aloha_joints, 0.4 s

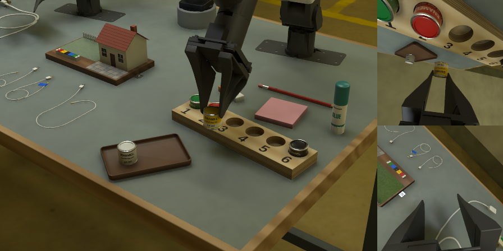R joints -29 -48 156 34 63 111, 304 -306 909, 70 13 -70, 57 -69 44, 75. L joints 1 7 119 6 92 0, 500 297 876, 75 2 -66, -1 100 2, 31. Camera 1257 674 1367, -74 -42 -53, -48 88 -2
[0.020, 0.126, 2.073, 0.098, 1.604, 0.002, 0.41, -0.510, -0.838, 2.726, 0.591, 1.103, 1.943, 1.00]

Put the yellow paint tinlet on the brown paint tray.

[0.193, 0.321, 1.828, 0.206, 1.912, 0.298, 0.27, -0.510, -0.838, 2.726, 0.591, 1.103, 1.943, 1.00]
